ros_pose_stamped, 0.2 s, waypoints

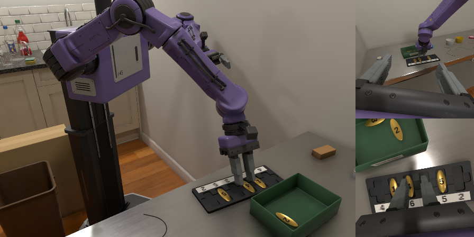R 636 -251 44, 29 -27 -92, -67 -74 0, 27. L 446 85 241, 58 -80 -13, -80 -54 -25, 94. Camera 714 -847 501, -37 82 -43, 92 40 -3
right_pose: {position: {x: 0.6358, y: -0.2509, z: 0.0440}, orientation: {x: 0.914, y: -0.353, z: 0.189, w: 0.073}}
right_gripper: {position: 0.0275}
left_pose: {position: {x: 0.4459, y: 0.0853, z: 0.2413}, orientation: {x: 0.621, y: -0.423, z: 0.621, w: 0.224}}
left_gripper: {position: 0.0940}

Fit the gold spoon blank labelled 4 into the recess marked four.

right_pose: {position: {x: 0.6459, y: -0.2379, z: 0.0419}, orientation: {x: 0.914, y: -0.352, z: 0.186, w: 0.073}}
left_pose: {position: {x: 0.4460, y: 0.0851, z: 0.2413}, orientation: {x: 0.620, y: -0.423, z: 0.621, w: 0.224}}
